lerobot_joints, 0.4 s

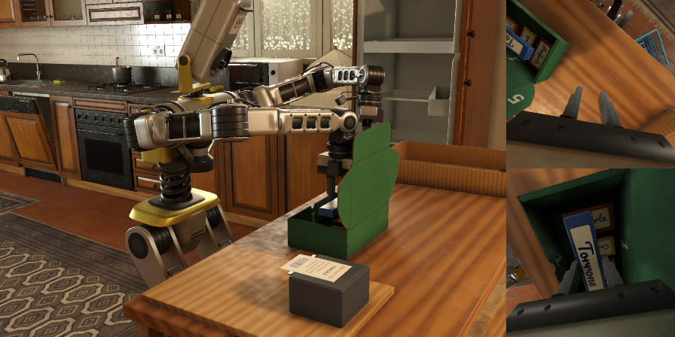R joints 100 6 -100 69 -78 85 -28, 496 9 957, 0 -1 -100, 100 0 0, 39. L joints 118 59 -107 98 -67 89 -118, 442 276 1038, 0 -17 -98, -42 89 -16, 31. Torso joints 386. Base. Camera 1086 -1204 1405, -56 79 -26, 82 57 -3
{"right_j1.pos": 99.7, "right_j2.pos": 6.0, "right_j3.pos": -100.4, "right_j4.pos": 69.4, "right_j5.pos": -77.8, "right_j6.pos": 85.2, "right_j7.pos": -27.8, "right_grip.pos": 36, "left_j1.pos": 117.9, "left_j2.pos": 59.4, "left_j3.pos": -107.3, "left_j4.pos": 97.7, "left_j5.pos": -67.4, "left_j6.pos": 88.9, "left_j7.pos": -118.1, "left_grip.pos": 28, "t1.pos": 386.5, "forward.pos": 0.0, "left.pos": 0.0, "turn_left.pos": 0.0}

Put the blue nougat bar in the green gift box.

{"right_j1.pos": 94.7, "right_j2.pos": 6.3, "right_j3.pos": -102.8, "right_j4.pos": 70.0, "right_j5.pos": -81.2, "right_j6.pos": 79.9, "right_j7.pos": -27.4, "right_grip.pos": 33, "left_j1.pos": 117.9, "left_j2.pos": 59.5, "left_j3.pos": -107.3, "left_j4.pos": 97.8, "left_j5.pos": -67.4, "left_j6.pos": 88.9, "left_j7.pos": -118.1, "left_grip.pos": 28, "t1.pos": 386.6, "forward.pos": 0.1, "left.pos": 0.0, "turn_left.pos": 0.0}
